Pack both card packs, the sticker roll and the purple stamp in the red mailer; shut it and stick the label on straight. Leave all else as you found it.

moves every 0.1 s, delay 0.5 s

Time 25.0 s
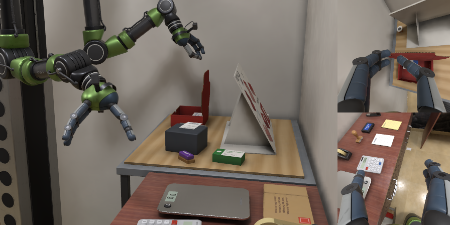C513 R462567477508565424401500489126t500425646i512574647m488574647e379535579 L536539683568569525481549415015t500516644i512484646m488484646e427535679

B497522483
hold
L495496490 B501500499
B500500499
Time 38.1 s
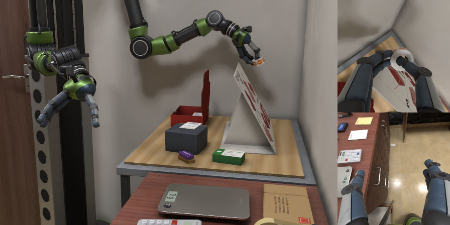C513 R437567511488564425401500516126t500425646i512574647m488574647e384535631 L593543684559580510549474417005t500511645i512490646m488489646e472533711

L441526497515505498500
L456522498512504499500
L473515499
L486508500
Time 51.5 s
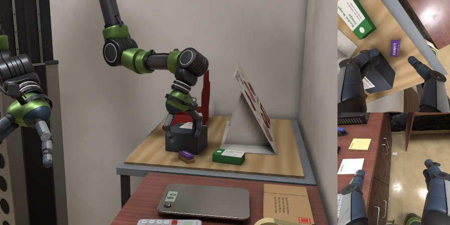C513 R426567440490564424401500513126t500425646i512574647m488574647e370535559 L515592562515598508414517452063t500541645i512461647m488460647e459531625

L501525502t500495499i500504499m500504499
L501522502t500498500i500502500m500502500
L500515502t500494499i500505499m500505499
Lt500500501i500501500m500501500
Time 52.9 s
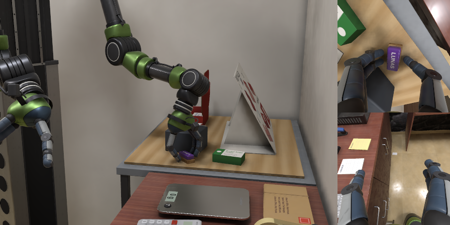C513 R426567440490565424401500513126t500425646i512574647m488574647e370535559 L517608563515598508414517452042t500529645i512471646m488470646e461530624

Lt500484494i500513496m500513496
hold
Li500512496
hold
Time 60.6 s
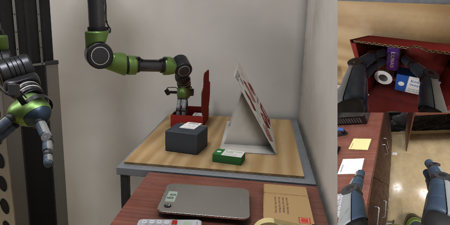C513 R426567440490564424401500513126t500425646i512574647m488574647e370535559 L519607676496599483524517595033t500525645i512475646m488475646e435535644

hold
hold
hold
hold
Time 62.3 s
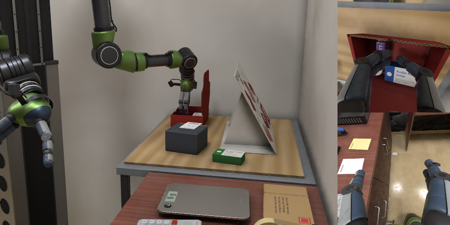C513 R426567440490564424401500513126t500425646i512574647m488574647e370535559 L521601686490598482523520595010t500514644i512487646m488487646e443535647

L493502478t500500501i500501500m500500501
L495500484t500496499i500503499m500503499
L497499491t500493497i500505498m500505498
L498492498t500503501i500497501m500498501
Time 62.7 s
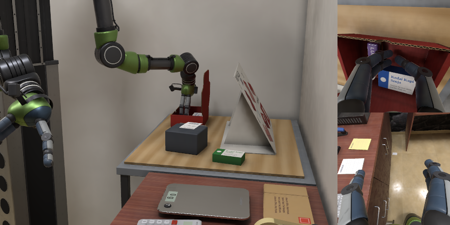C513 R426567440490564424401500513126t500425646i512574647m488574647e370535559 L521607687488598481523521595004t500511644i512490645m488489645e445535648

L499484502i500495502
L500475505t500507503
L501470507m500498501
L501468507
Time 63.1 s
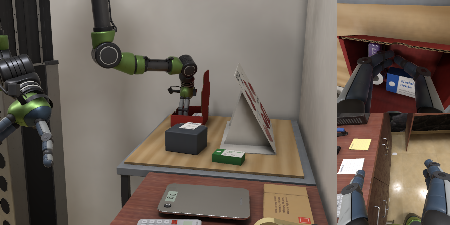C513 R426567440490564424401500513126t500425646i512574647m488574647e370535559 L520608681488598482523521595000t500509644i512492645m488491646e442535646

L501470507
L500478505
hold
hold
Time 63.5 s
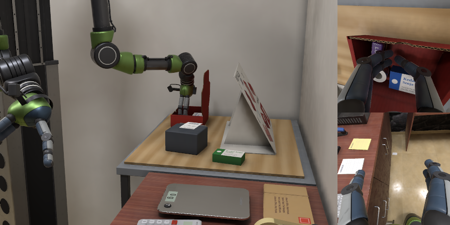C513 R426567440490564424401500513126t500425646i512574647m488574647e370535559 L520605681488598482523521595004t500511645i512490646m488489646e441535646

hold
hold
L499499500
L499500500500499500500
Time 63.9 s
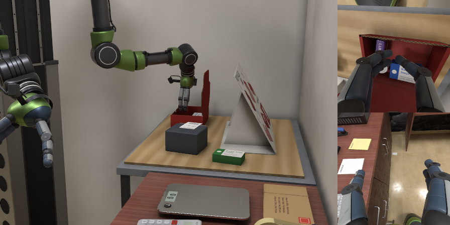C513 R426567440490564424401500513126t500425646i512574647m488574647e370535559 L520596683489598482523521595006t500512645i512489646m488489647e442535646

L497502500499496500500
L495506500497493500500
L494508501496490500500
L493510501495489501500
L492511501495488501500
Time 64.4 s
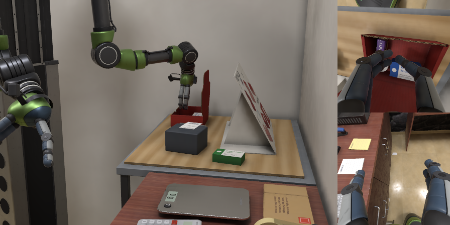C513 R426567440490564424401500513126t500425646i512574647m488574647e370535559 L520594683488598482523521595006t500512645i512489646m488489647e442535646

L492512500495488501500
L493517500496490500500
L495521499497493500500
L496524498
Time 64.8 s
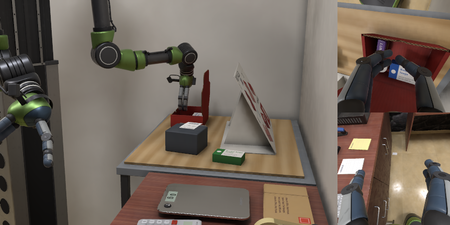C513 R426567440490564424401500513126t500425646i512574647m488574647e370535559 L519596683490597478516523596006t500512645i512489646m488489647e442535646

L497523496
L497517492
L496510489
hold
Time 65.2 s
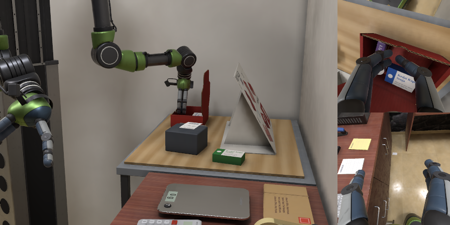C513 R426567440490564424401500513126t500425646i512574647m488574647e370535559 L517600683492596472504528596006t500512645i512489646m488489647e442535646

L497500494
L499492499
L500484503
L501475506
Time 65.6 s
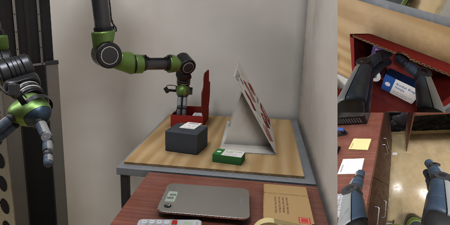C513 R426567440490564424401500513126t500425646i512574647m488574647e370535559 L517607681492595471502529596006t500512645i512489646m488489647e442535646

L501470507
L501468507
L500470506
L500478505
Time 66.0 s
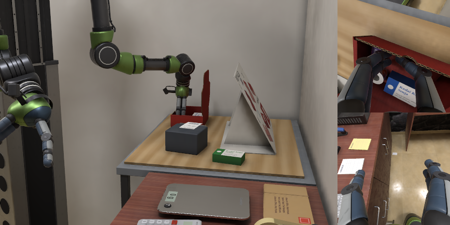C513 R426567440490564424401500513126t500425646i512574647m488574647e370535559 L516607679492595471502529596006t500512645i512489646m488489647e441535646

hold
hold
hold
hold
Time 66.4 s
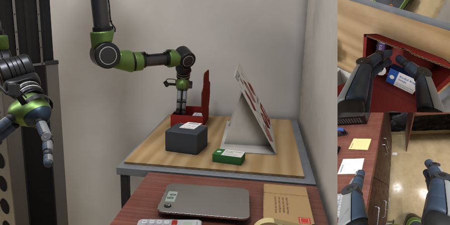C513 R426567440490564424401500513126t500425646i512574647m488574647e370535559 L517598681493596471502529596006t500512645i512489646m488489647e441535646

hold
L500496488500501499500t500509500i500491500m500491500
L500492474500502498500t500517500i500483500m500483500
L500487454500504496500t500524500i500476500m500476500
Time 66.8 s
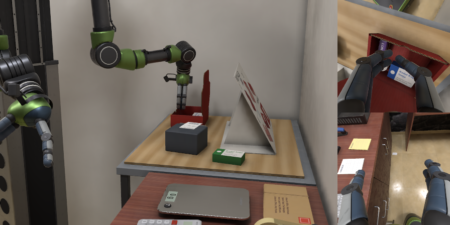C513 R426567440490564424401500513126t500425646i512574647m488574647e370535559 L517594682492595471502529596006t500512645i512489646m488489647e442535646

L499483439500506494500t500527500i500472500m500473500
L497480428500510493500t500528500i500471500m500472500
L496477423501513493500t500528500i500471500m500471500
L495476420501517492500t500528500i500472500m500473500
L495476419501520492500t500517500i500483500
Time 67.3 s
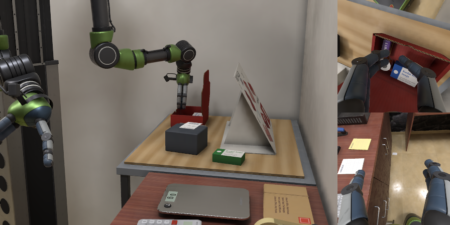C513 R426567440490564424401500513126t500425646i512574647m488574647e370535559 L517593678493596471504529596027t500523645i512479646m488479647e441535645

L496478418501525491500t500511499i500489499m500488499
L500479418501530490500
L506481417502535489500
L513483417503538488500
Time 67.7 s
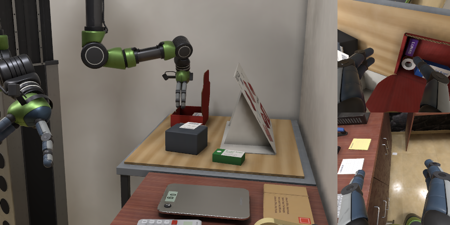C513 R426567440490564424401500513126t500425646i512574647m488574647e370535559 L517587657497596474515527595095t500557646i512444647m488445648e432535643

L520486418504541487500i500499500
L526489420504543486500
L531492421505544486500
L535494422506545486500
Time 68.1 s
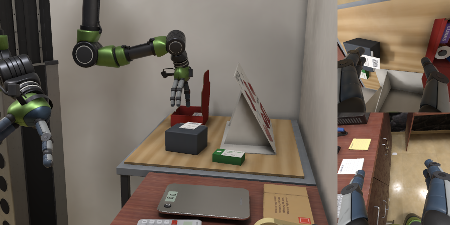C513 R426567440490564424401500513126t500425646i512574647m488574647e370535559 L516580632499597477542521588125t500572645i512430647m488429647e426534647

L539498424507545487500
L542502426508545488500
L545509428509545491500
L546517432510544494500
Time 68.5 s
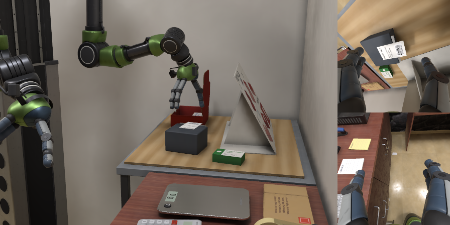C513 R426567440490564424401500513126t500425646i512574647m488574647e370535559 L522576608503598481576510564126t500572645i512428646m488429647e431535648

L544527441511543498500
L540534451510540502500
L533534464509533505500
L525529476507525505500
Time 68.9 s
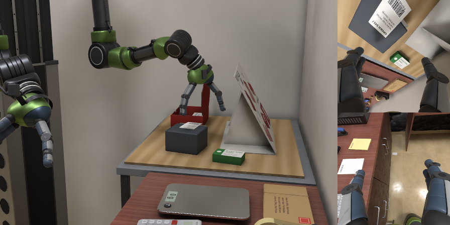C513 R426567440490564424401500513126t500425646i512574647m488574647e370535559 L534576585508599487597495522126t500572645i512428647m488429647e443535642

L516518487504516504500
L508509494
hold
hold
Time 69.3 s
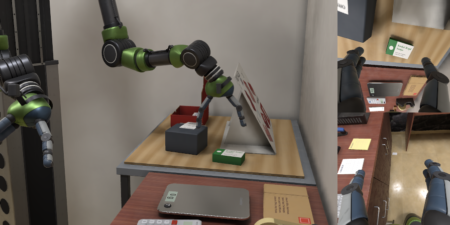C513 R426567440490565424401500513126t500425646i512574647m488574647e370535559 L546585567505600496597494478126t500572645i512428647m488429647e457532629

L500500501
hold
L500501501t500495500i500504500m500504500
L500508501i500505500m500510500
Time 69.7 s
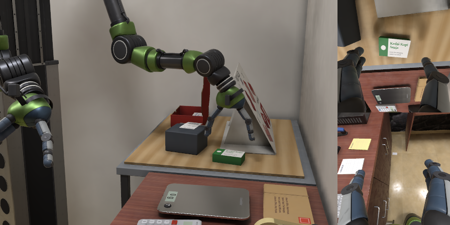C513 R426567440490565424401500513126t500425646i512574647m488574647e370535559 L551591562500600500592500461126t500572645i512428647m488429647e467528622

L500516502t500495500i500505500m500505500
L500524502t500495500i500505500m500504500
L500528502t500495500i500505500m500502500
L500528502t500497500i500501500m500502500
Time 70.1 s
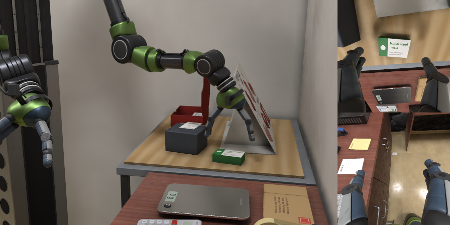C513 R426567440490564424401500513126t500425646i512574647m488574647e370535559 L552591562500600500592500460126t500572645i512429647m488429647e467528622

L500528501t500492502i500506501m500507501
L499525501t500497500i500502500m500501500
L499522501t500493501i500506501m500504501
L499515501t500504499i500499499m500498499
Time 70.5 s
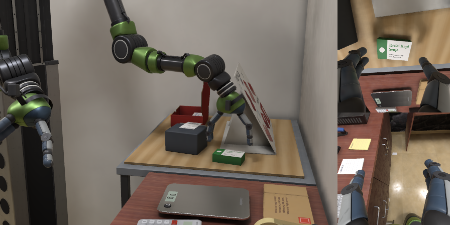C513 R426567440490564424401500513126t500425646i512574647m488574647e370535559 L552596562500600500592500460112t500565646i512436647m488436647e468527622

Lt500504499
hold
hold
Li500499500
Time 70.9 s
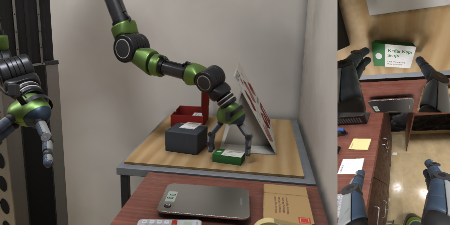C513 R426567440490564424401500513126t500425646i512574647m488574647e370535559 L552604563500600500592500460101t500559646i512440647m488441647e469527621

hold
hold
hold
hold
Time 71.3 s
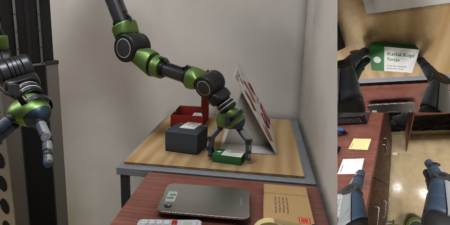C513 R426567440490564424401500513126t500425646i512574647m488574647e370535559 L552607563500600500592500460107t500562645i512438646m488439647e470526620

hold
L500499502
hold
hold
L499500501
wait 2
Lt500491500i500509500m500509500
Lt500488500i500513500m500512500
Lt500492500i500507500m500506500
Lt500496501i500503501m500503501
Lt500490501i500507501m500507501
Lt500483500i500513501m500513501
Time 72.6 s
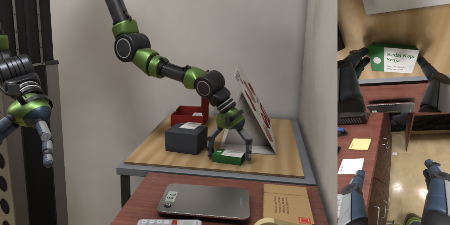C513 R426567440490564424401500513126t500425646i512574647m488574647e370535559 L552608563500600500592500460107t500562645i512438646m488439647e470526620

Lt500483500m500513501
Lt500482499i500515500m500515500
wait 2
L499492501t500483500
L499481501
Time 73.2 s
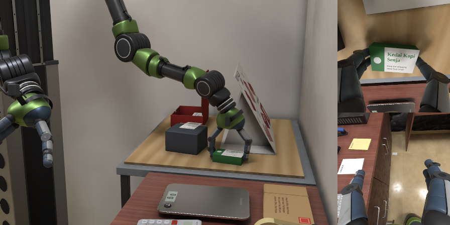C513 R426567440490564424401500513126t500425646i512574647m488574647e370535559 L552608563500600500592500460089t500553646i512447647m488447647e470526620

L497467504500498499500
L492455509500493498500
L483447519500487497500
L473443530500480496500
L464445542500474496500
L457451551499471497500
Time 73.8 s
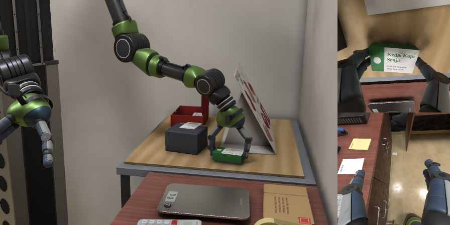C513 R426567440490564424401500513126t500425646i512574647m488574647e370535559 L552605563500600500592500460088t500553645i512447647m488447647e470526621

L454459558499469498500
L453467564499468499500
L455474568500468500500
L459480573500468500500
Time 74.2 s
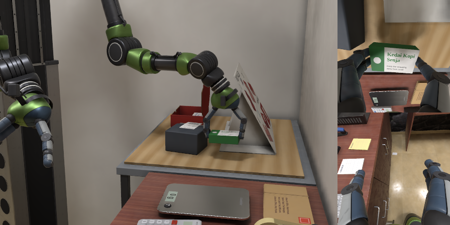C513 R426567440490564424401500513126t500425646i512574647m488574647e370535559 L547590568503600500596497473088t500553645i512447647m488447647e462530626

L463484576500468500500
L468487579500468499500
L473490581500468499500
L477492583500468498500
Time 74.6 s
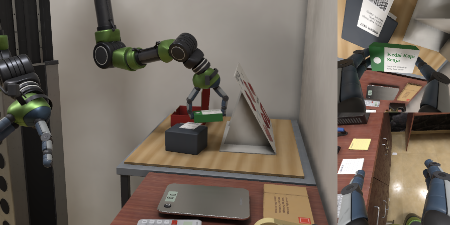C513 R426567440490564424401500513126t500425646i512574647m488574647e370535559 L534577585506600500600494505088t500553645i512447647m488447647e448534637

L482494585501467498500
L485495585501467498500
L489498586501467498500
L493501586501467499500
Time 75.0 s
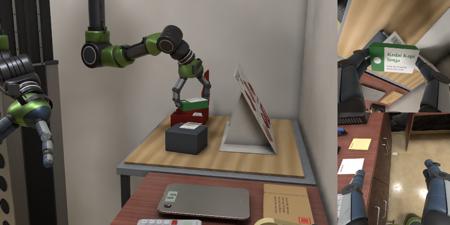C513 R426567440490564424401500513126t500425646i512574647m488574647e370535559 L523572608506600501593494537088t500553645i512447647m488447647e435535647

L497505586500468500500
L500510586500469501500
L503515586499471502500
L506518585497473504500
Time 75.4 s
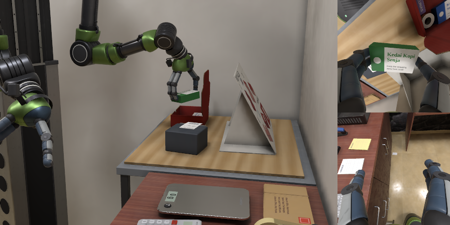C513 R426567440490564424401500513126t500425646i512574647m488574647e370535559 L518570633508600503575492566088t500553645i512447647m488447647e423533651

L507523579496477505500
L507528568496481505500
L505532551497486504500
L502534531
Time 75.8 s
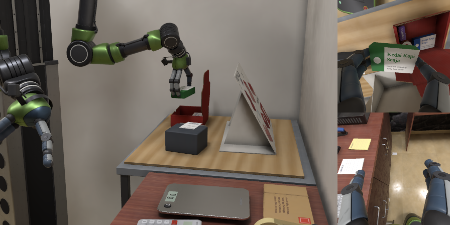C513 R426567440490565424401500513126t500425646i512574647m488574647e370535559 L518572659507600504550493587088t500553645i512447647m488447647e420533646

L500529516
L499519506
hold
hold
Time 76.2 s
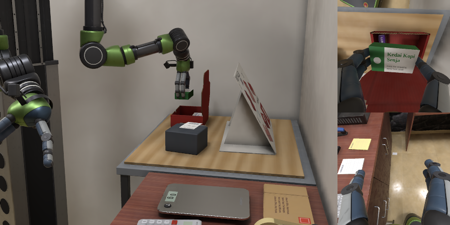C513 R426567440490565424401500513126t500425646i512574647m488574647e370535559 L520579681501600500528499596088t500553645i512447647m488447647e430535643

hold
hold
L499503501497500500500
L499505501494501501500
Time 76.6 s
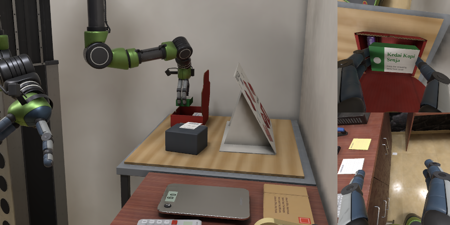C513 R426567440490564424401500513126t500425646i512574647m488574647e370535559 L520587687499600499523501597088t500553645i512447647m488447647e434535643

L499508501491501502500
L500509501489501503500
L499513502489501503500
L499517501490501502500
L499522501493501501500
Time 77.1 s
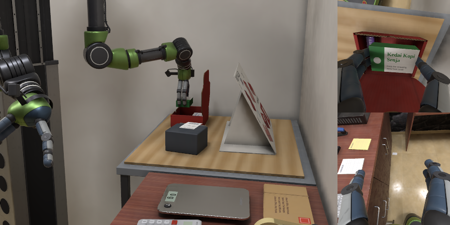C513 R426567440490564424401500513126t500425646i512574647m488574647e370535559 L520588687500600499523501597088t500553645i512447647m488447647e435535643

L499525501
L499525500498500500500
L499523500
L500520500
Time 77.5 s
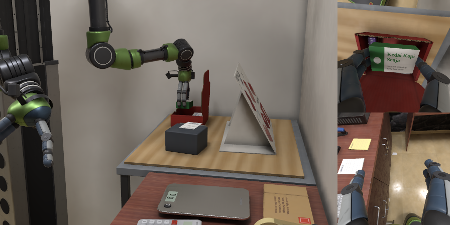C513 R426567440490564424401500513126t500425646i512574647m488574647e370535559 L520591687497599489524511597088t500553645i512447647m488447647e438535644

L500516500
L500511500
hold
hold
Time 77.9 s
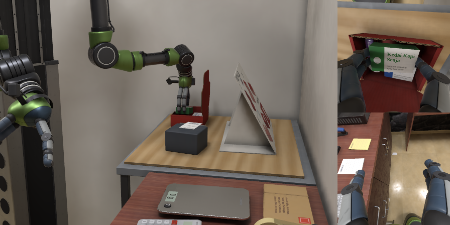C513 R426567440490564424401500513126t500425646i512574647m488574647e370535559 L520598687496598483524518595088t500553645i512447647m488447647e440535645

hold
hold
Lt500487500i500511500m500511500
Lt500496500i500504500m500504500
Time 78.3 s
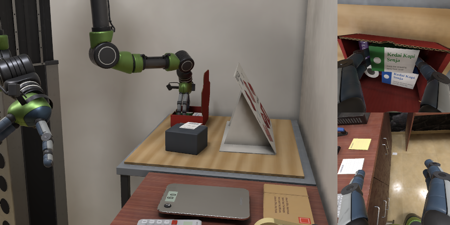C513 R426567440490564424401500513126t500425646i512574647m488574647e370535559 L521604687495598483524518595088t500553645i512447647m488447647e440535645

Lt500501500i500499500m500499500
Lt500502500i500498500m500498500
Lt500503500i500497500m500497500
Lt500503500i500496500m500496500
Lt500504500i500498500m500498500
hold
L499499500
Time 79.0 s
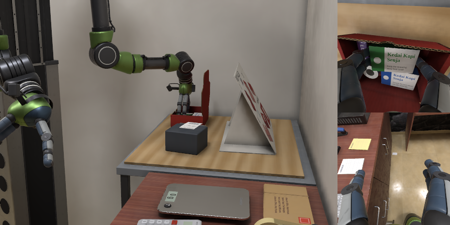C513 R426567440490564424401500513126t500425646i512574647m488574647e370535559 L521605687496598483524518595091t500554645i512446647m488446647e440535645

L499491500
L499482500
L499473501
L499467501
L499465501
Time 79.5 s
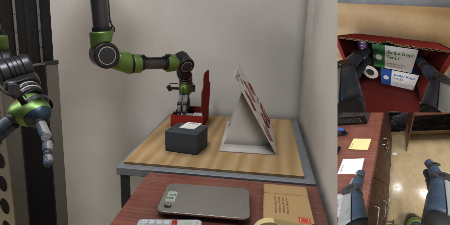C513 R426567440490564424401500513126t500425646i512574647m488574647e370535559 L521605687496598483524518595099t500559645i512443647m488443647e440535645

L499467500
L499476500
hold
hold
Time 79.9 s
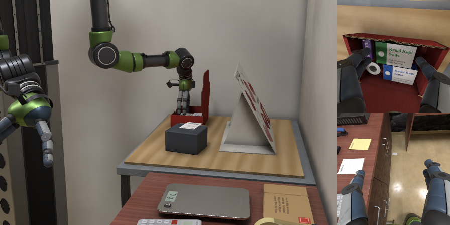C513 R426567440490564424401500513126t500425646i512574647m488574647e370535559 L521600687496598483524518595099t500559645i512443647m488443647e440535645

hold
hold
hold
L500495488500498499500t500491501i500508500m500508500
